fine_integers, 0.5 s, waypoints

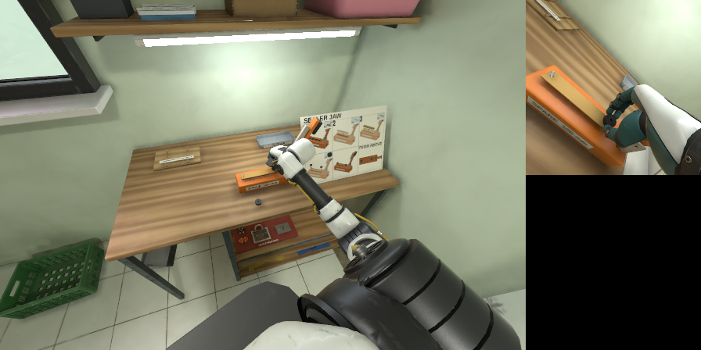R 518 -425 886, 14 -4 -99, 98 -14 14, 19, tips 16 30 124, 24 64 125, 6 64 125, -10 41 57, -22 41 51. Base. Head -34 45. Camera 75 -51 1449, 56 -39 -73, -56 -83 2
51779,-42494,88568,22794,19806,1250,1857,1570,3039,12357,2368,6393,12535,555,6399,12464,-961,4139,5670,-2157,4099,5105,0,0,0,-5947,7870

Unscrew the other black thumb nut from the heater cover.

51844,-42576,88576,21182,21653,1564,402,1492,4811,11768,2217,5406,12248,556,5669,12191,-1059,4257,5557,-2157,4200,5101,5,6,-1,-5921,7879
